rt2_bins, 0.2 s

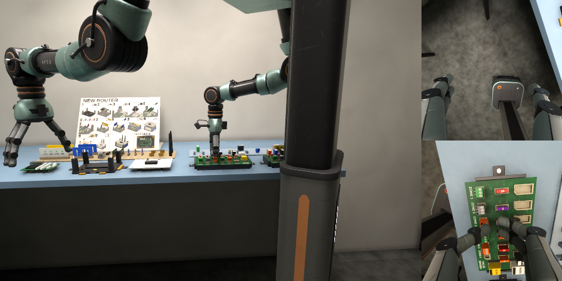R 295 -287 55, 1 0 -100, 53 -85 0, 12, tips 0 -11 140, 12 18 146, -12 18 146. L 543 241 155, 0 0 -100, 0 -100 0, 126, tips 0 75 145, 12 -74 147, -12 -74 147. Base. Camera -186 606 334, 48 -85 -21, -87 -49 -1

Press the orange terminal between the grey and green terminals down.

0 129 127 129 128 128 128 200 128 125 129 128 128 128 128 128 128 128 128 128 128 128 128 0 128 128 128 128 128 128 128 128 128 128 128 128
